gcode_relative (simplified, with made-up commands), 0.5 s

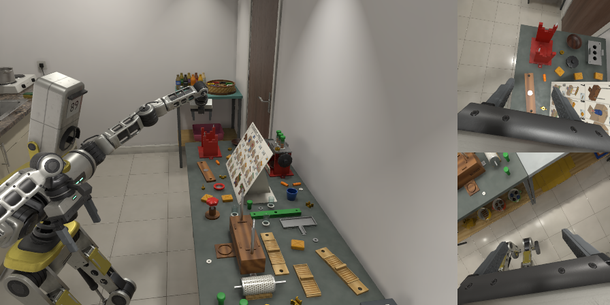R 294 -271 331, 29 0 -96, 0 -100 0, 110. L 416 715 318, -8 47 -88, 99 17 0, 76. Base. Camera 754 -923 911, -10 90 -43, 99 12 2

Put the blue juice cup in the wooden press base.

T1 G91 G1 X0.9 Y0.4 Z-0.4
T2 G91 G1 X-2.0 Y1.0 Z-0.5 A0.1 B0.1 C0.5 S76.0
M100 (base) 34.5 -0.4 -0.6
